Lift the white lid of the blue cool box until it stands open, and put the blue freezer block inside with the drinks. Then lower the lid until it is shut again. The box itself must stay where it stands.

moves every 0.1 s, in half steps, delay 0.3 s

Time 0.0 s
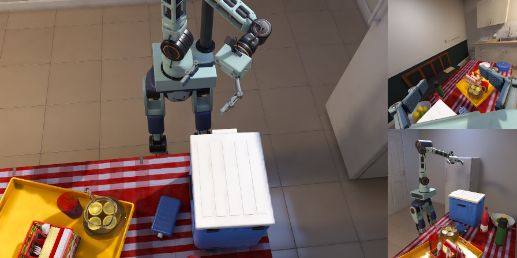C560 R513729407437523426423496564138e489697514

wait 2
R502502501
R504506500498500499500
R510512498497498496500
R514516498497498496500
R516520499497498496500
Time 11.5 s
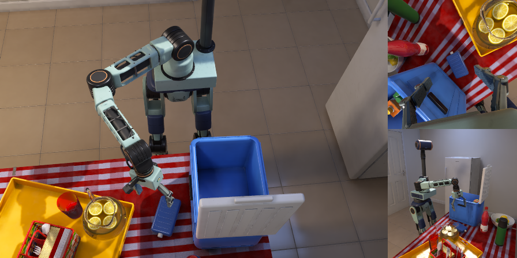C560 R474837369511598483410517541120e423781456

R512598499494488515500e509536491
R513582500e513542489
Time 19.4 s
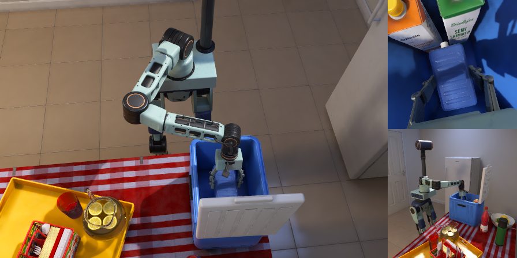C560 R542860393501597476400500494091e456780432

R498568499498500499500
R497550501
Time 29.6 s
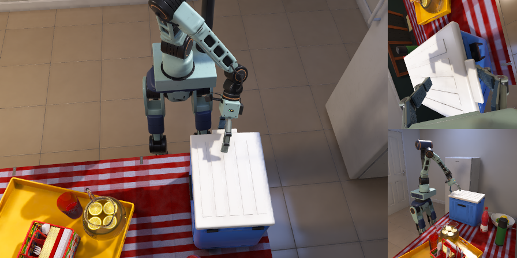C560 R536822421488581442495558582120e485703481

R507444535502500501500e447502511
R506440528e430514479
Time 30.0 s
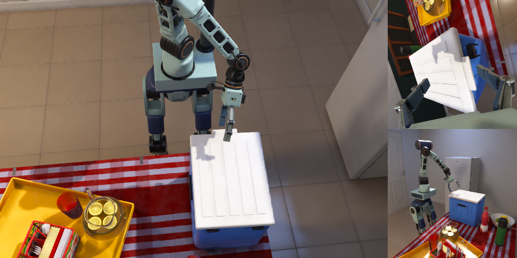C560 R538812428488580442495558581136e484700493

R505416530e453518482
R502436522
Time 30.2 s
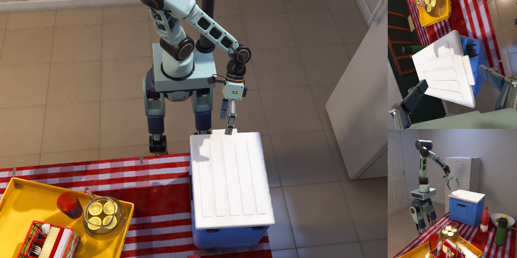C560 R538805431488581442495557582138e476701491

R504460513
hold
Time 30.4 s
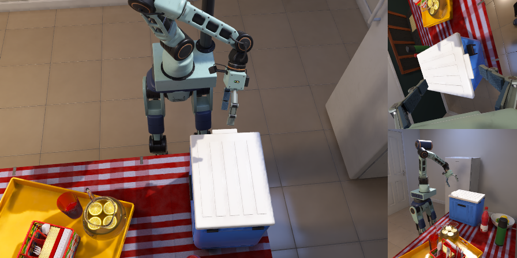C560 R539794435489581442495558582138e468704487

hold
hold
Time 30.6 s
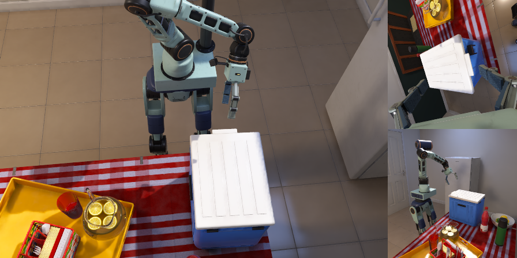C560 R539788437489581442495557582138e465705487

hold
hold
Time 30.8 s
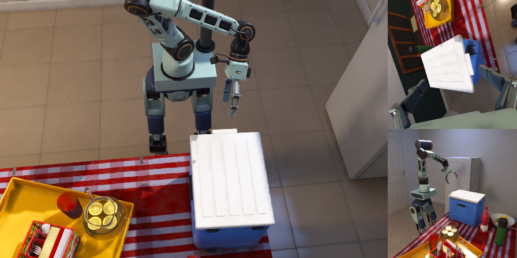C560 R539787437488581442495557582138e464705486

hold
hold
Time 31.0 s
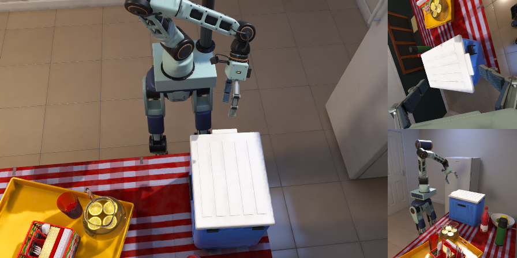C560 R539787437488581442495558582138e465705486

hold
hold
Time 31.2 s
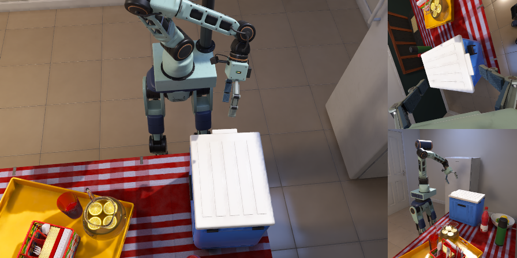C560 R539788437488581442495558582138e465705486

hold
hold
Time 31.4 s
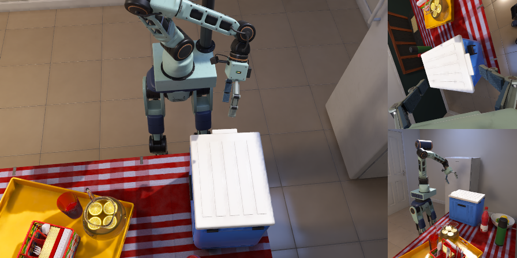C560 R539787437488581442495558582138e465705486

hold
hold
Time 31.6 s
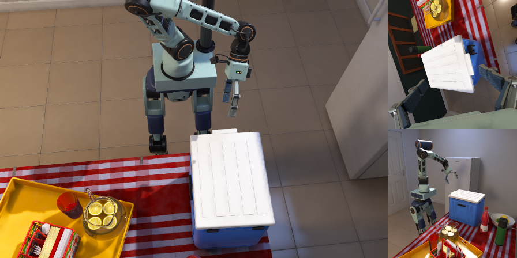C560 R539788437488581442495558582138e465705486

done
